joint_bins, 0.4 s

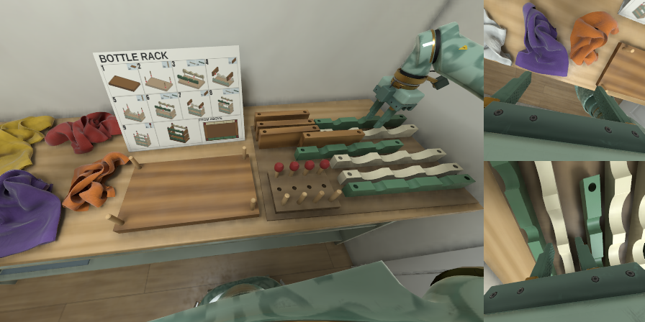R joints 96 69 -79 71 -132 116 59, 524 -538 96, -1 1 -100, -99 10 1, 37. L joints 148 72 -113 94 160 -142 77, 450 457 270, 0 0 -100, 0 -100 0, 110. Torso joints 238. Base. Camera 183 -15 444, 59 -12 -80, -20 -98 0

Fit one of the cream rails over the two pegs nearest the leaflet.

119 124 130 113 133 115 125 87 128 128 128 128 128 128 128 255 128 128 128 128
